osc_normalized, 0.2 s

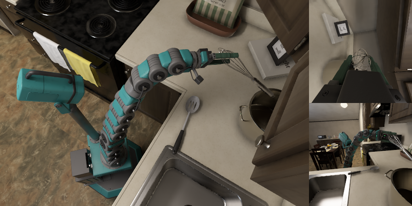R 657 90 1227, 99 -6 -15, 13 -27 95, 52. Camera 240 -348 1961, 10 40 -91, 97 -24 0

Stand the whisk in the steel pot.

[0.022, -0.051, 0.007, 0.052, -0.010, -0.005, -0.07]
